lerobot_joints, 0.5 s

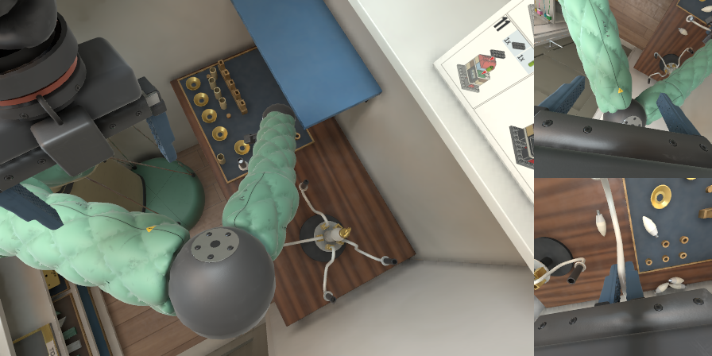R joints 116 22 -140 113 99 -44 56, 691 -80 313, 4 3 -100, -36 93 1, 10. L joints 124 1 -71 91 125 -89 43, 464 -316 932, -6 -28 -96, 83 51 -20, 110. Torso joints 921. Base. Camera 601 -399 1215, 5 24 -97, 99 -11 2
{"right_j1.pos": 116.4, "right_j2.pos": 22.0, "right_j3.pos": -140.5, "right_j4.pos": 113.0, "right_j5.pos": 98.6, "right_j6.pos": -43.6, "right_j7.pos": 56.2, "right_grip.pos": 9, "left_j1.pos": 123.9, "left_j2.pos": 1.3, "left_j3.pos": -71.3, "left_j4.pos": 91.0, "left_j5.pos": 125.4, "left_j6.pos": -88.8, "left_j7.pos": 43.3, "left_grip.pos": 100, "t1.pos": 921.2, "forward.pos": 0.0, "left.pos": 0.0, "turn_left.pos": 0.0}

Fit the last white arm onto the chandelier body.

{"right_j1.pos": 107.1, "right_j2.pos": 35.8, "right_j3.pos": -123.9, "right_j4.pos": 104.7, "right_j5.pos": 96.6, "right_j6.pos": -61.2, "right_j7.pos": 43.9, "right_grip.pos": 0, "left_j1.pos": 123.8, "left_j2.pos": 1.4, "left_j3.pos": -71.3, "left_j4.pos": 91.1, "left_j5.pos": 125.4, "left_j6.pos": -88.7, "left_j7.pos": 43.3, "left_grip.pos": 100, "t1.pos": 921.5, "forward.pos": 0.0, "left.pos": 0.3, "turn_left.pos": 0.1}
